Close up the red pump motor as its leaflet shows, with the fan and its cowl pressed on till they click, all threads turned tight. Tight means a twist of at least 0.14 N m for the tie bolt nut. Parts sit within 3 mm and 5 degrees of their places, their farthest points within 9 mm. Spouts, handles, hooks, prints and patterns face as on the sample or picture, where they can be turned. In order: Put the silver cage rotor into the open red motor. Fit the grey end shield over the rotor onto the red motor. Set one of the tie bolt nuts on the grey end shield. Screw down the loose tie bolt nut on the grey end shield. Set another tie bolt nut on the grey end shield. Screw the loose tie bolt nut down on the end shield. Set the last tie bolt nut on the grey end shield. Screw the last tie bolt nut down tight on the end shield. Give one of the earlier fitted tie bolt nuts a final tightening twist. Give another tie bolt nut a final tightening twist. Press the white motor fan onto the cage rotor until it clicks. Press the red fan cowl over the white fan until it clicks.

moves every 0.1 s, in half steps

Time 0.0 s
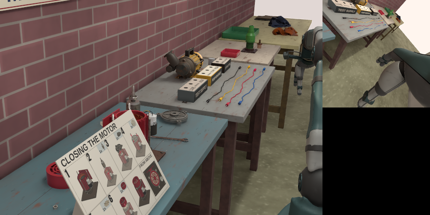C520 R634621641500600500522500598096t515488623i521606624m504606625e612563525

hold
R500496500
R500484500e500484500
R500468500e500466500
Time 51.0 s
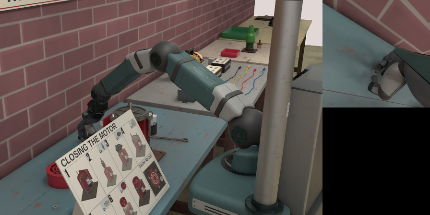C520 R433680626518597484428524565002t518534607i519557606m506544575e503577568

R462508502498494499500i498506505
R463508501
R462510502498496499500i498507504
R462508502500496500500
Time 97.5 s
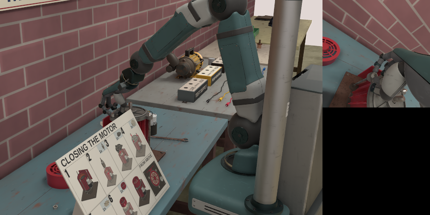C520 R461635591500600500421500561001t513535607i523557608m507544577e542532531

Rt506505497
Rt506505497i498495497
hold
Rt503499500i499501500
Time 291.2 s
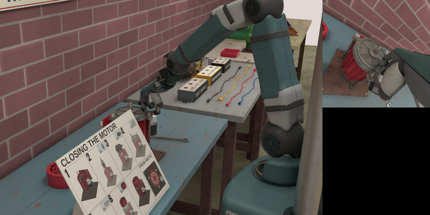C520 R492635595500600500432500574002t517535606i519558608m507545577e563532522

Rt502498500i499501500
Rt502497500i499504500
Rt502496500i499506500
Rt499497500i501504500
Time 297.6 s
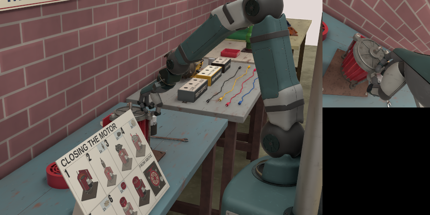C520 R492635595500600500432500574008t516531606i520563608m507545577e563532523

Rt489502500i510497500
Rt492503500i507496500
Rt498504500i501495499
Rt503507499i497493498
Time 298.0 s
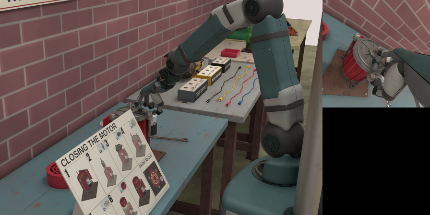C520 R492635595500600500432500574002t507535606i528558607m507545577e563532523

Rt505507499i495492498
Rt505504499i497495499
Rt505503499
Ri497497497
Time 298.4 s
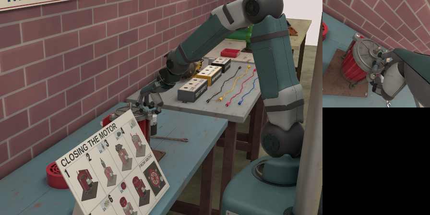C520 R492635596500600501432500574000t509537606i526556608m507545577e563532523

Rt506503498i496497497
Rt507503498i496497498
Rt507503498i496496498
Rt507504498i496496498
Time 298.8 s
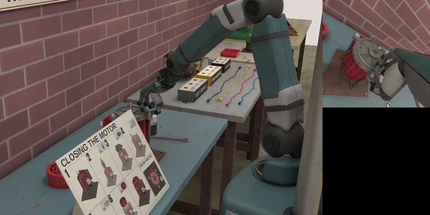C520 R492635596500600500432500574001t514535606i522558608m507545577e563532523

Rt506504497
hold
Rt502498500i499502500
Rt502497500i499505500
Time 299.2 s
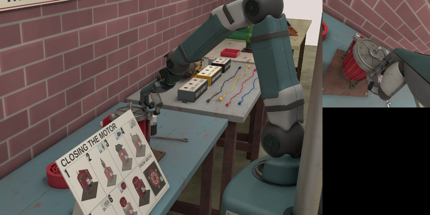C520 R492635595500600500432500574003t518534606i518559608m507545577e563532522

Rt501496500i499506500
Rt497497500i502504500
Rt492499500i507501500
Rt489501500i510498500
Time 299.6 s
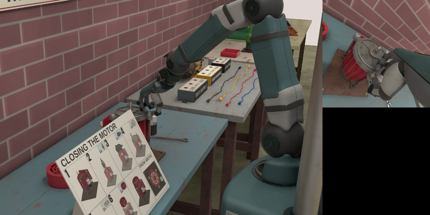C520 R492635595500600500432500574008t514531606i523563608m507545577e563532522

Rt490502500i509496500
Rt496504500i504495499
Rt501506500i498493499
Rt505508499i496492498
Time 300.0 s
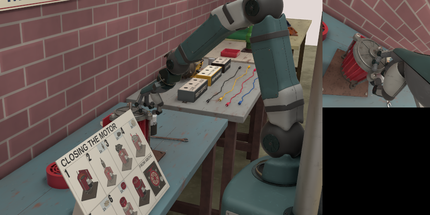C520 R492635595500600500432500574000t508536606i527556607m507545577e563532523

Rt506506499i496494498
hold
Rt505503498i496497498
Rt506503498
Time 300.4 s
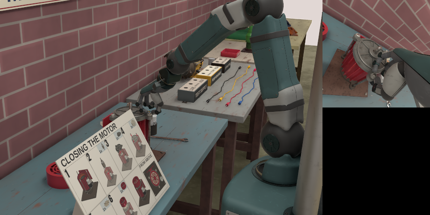C520 R492635595500600500432500574000t510536607i525557608m507545577e563532523

Rt506503498i495497498
Rt507503497
Rt506504497i496496497
Rt506504497
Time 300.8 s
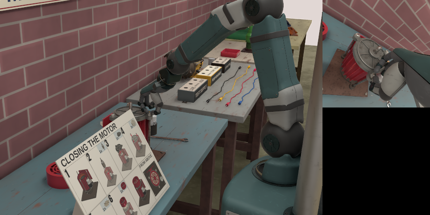C520 R492635595500600500432500574001t516535606i520558608m507545577e563532523

hold
Rt502498500i499501500
Rt502497500i499504500
Rt502496500i499506500
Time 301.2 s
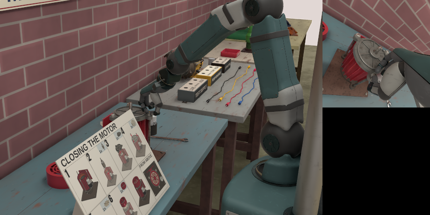C520 R492635595500600500432500574005t519533606i518560608m507545577e563532523

Rt499497500i501505500
Rt494499500i505502500
Rt490501500i509499500
Rt489502501i510496500
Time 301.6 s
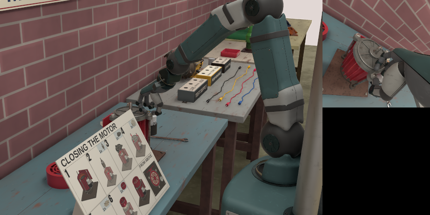C520 R492635595500600500432500574007t512531606i525563608m507545577e563532523

Rt493503500i506495499
Rt499505500i500494499
Rt504507498i496493498
Rt505507498i495493498
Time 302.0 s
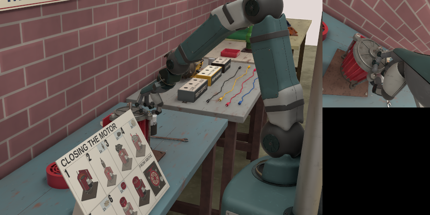C520 R492635595500600500432500574000t509537606i527556607m507545577e563532523

Rt504504499
Rt505503499i497496498
Ri496496498
Rt506503498i496497498
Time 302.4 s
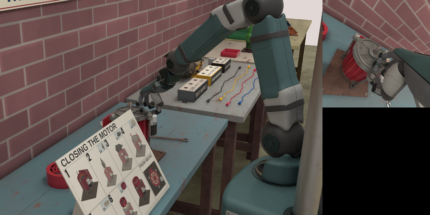C520 R492635595500600501432500574000t511536606i524557608m507545577e563532523

Rt507503498i496497498
Rt507504497i496496497
Rt507504497
hold
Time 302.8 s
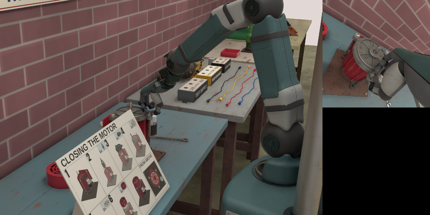C520 R492635595500600500432500574002t517535606i519558608m507545577e563532523

Ri500496498
Rt502498500i499503500
Rt502496500i499506500
Rt500496500
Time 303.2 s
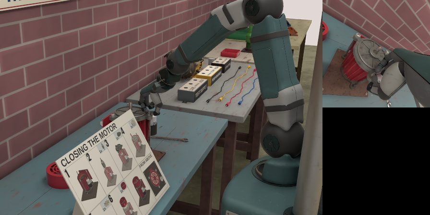C520 R492635595500600500432500574006t519532606i518562608m507545577e563532523

Rt496498500i503503500
Rt491500500i508500500
Rt489502500i510497500
Rt491503501i507496500
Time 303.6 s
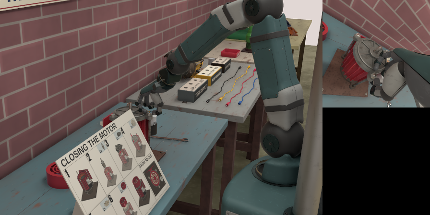C520 R492635595500600500432500574007t511532606i525562608m507545577e563532523

Rt496504500i502495499
Rt502506499i498493498
Rt505507498i496492498
Rt505505499
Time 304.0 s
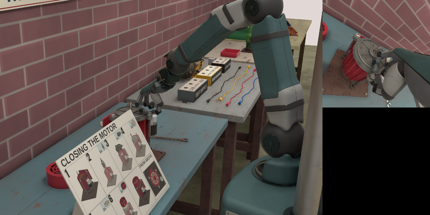C520 R492635595500600501432500574000t509537606i527556607m507545577e563532523

Ri497496499
Rt504503499
hold
hold
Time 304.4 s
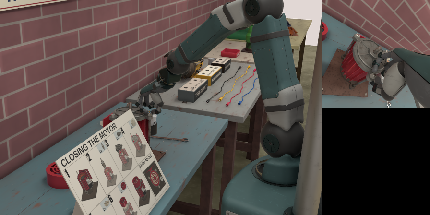C520 R492635595500600500432500574000t509537606i526556608m507545577e563532522

Rt505503498
Ri497496497
hold
hold
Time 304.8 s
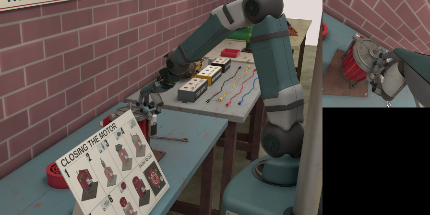C520 R492635596500600500432500574000t510536606i524557608m507545577e563532523

Rt503504498i499496497
Rt501500499i501500498
Rt499497500i502503500
Ri502504500
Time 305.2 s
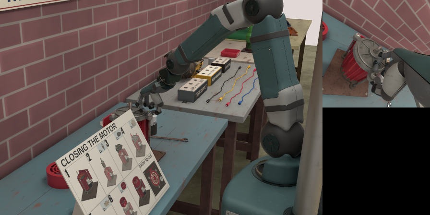C520 R492635595500600500432500574002t510535606i526558607m507545577e563532523

Rt501496501i500505501
Rt504497500i496504500
Rt507498500i493503500
Rt506499500i493502500
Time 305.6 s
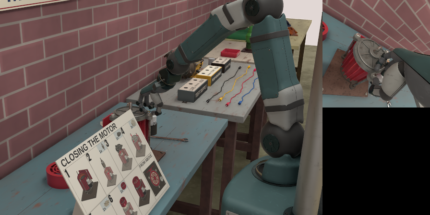C520 R492635595500600500432500574008t515531606i521563608m507545577e563532523

Rt499500500i500501500m500500499
Rt501498500i498501500m499499498
Ri498501500m499499497
Ri498501500
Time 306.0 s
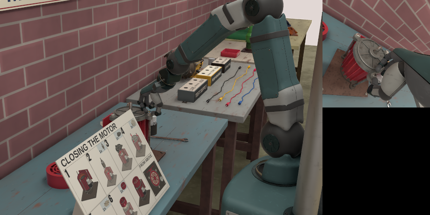C520 R492635595500600500432500574009t516530606i519564608m506544575e563532523

Ri499500500
hold
hold
hold
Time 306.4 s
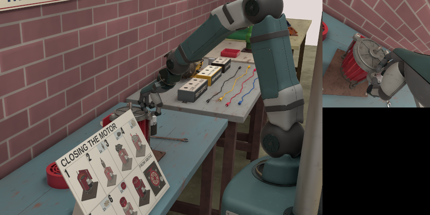C520 R492635595500600500432500574010t517529606i518565608m506544574e563532523

hold
hold
hold
R500500500503500502500t501501500i500499500
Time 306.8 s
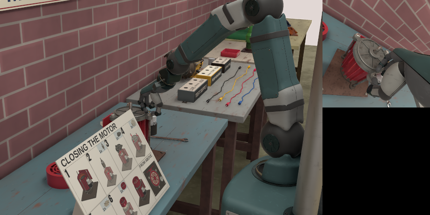C520 R492635595500600501432500574010t517529606i518565608m506544574e563532523

R501500498507500507500t500502500i500497499m500500498
R501502498509500509500t500501500i500499500m500500501
R501502498509500509500m500500501
R500502500509500509500
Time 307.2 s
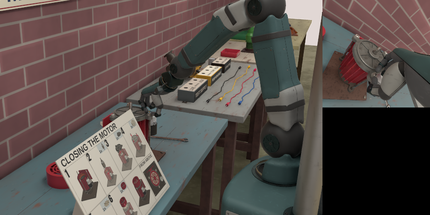C520 R492635595494600507433491573008t517531606i518564608m506544574e564532521

R500502500509500509500
R501502498509500509500
R501502498509500509500
R501502498509500509500
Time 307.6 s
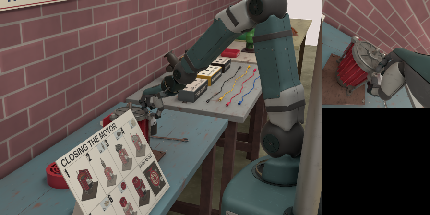C520 R492635595489599513433483573008t517531606i518564608m506544574e565531520

R498500499509500509500
hold
R500500500
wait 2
Rt500505500i500495500
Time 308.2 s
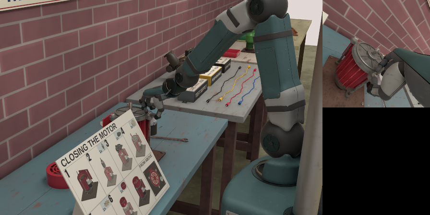C520 R492635595485597517434478572008t517531606i518564608m506544574e565531520

hold
Ri501495500
Rt501498500i501495500
Rt500499499i500498499
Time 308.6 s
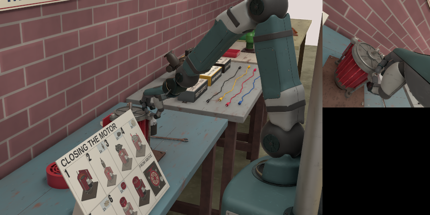C520 R492635595485597517434478572003t517533607i518559609m506544574e565531520

Rt501502498i501497497m500500497
Ri500497497
Rt501504499i501496498m500500497
Rm500500497
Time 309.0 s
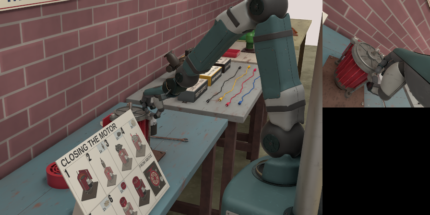C520 R492635595485598516434478572003t518533606i518558607m506544571e565531520

Rm500500497
Rm500500497
Rm500500497
hold
Rm500500497
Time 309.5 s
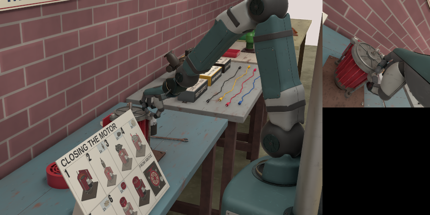C520 R492635595485598516434478572002t518533606i519558607m506544567e565531520

hold
Rm500500497
hold
hold
Rm500501499
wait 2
Ri500499499m500499502
Rt500498500i500504500m500499503
Rt499498500i501505500m500499503
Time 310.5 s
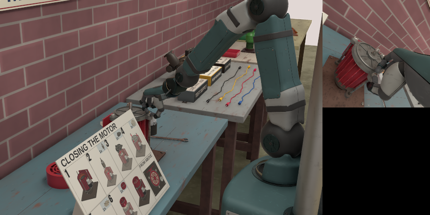C520 R492635595485598516434478572003t518534606i519559607m506544564e565531520

Rt496498500i505503500m500500502
Rt492500500i508499500m500500502
Rt490502500i508497500m500500502
Ri505496500m500500502
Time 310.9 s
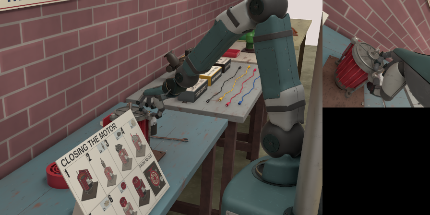C520 R492635595485598516434478572005t512532606i525561607m506544567e565531520

Rt498504500i501495500
Rt503506499i497493499m500500501
Rt505508499i495493498m500500501
Rt505505499
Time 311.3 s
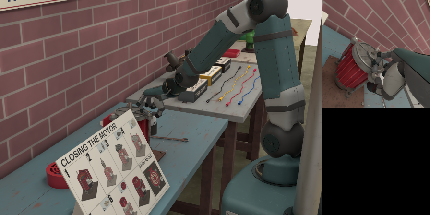C520 R492635595485598516434478572000t508537606i527555607m506544568e565531520

Rt505504499
Rt506503498i497496497m500500501
Rt507503498
Ri496496497
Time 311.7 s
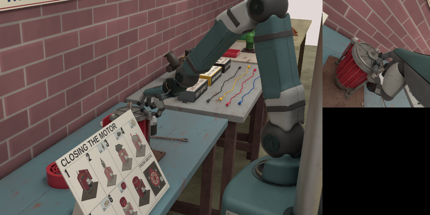C520 R492635595485598517434478572000t511535607i525556608m506544569e565531520

Rt507504498i496496497
Rt507505497i496496497
Rt506505497
Rt505505497
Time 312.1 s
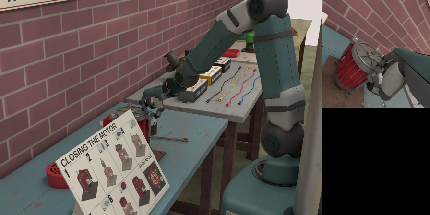C520 R492635595485598516434478572001t516534607i520558608m506544570e565531520

Rt502499499i498501499
Rt502498499i499504499
Rt501497500i499505500
Rt498498500i503504500
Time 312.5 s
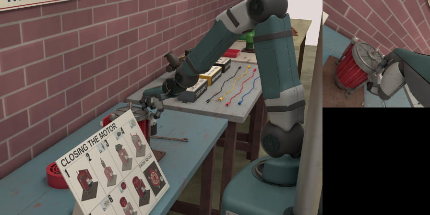C520 R492635595485598516434478572005t519532606i518561607m506544570e565531520

Rt493500500i507500500
Rt489502500i509497499
Rt490502500i507496500
Rt495503500i503495500
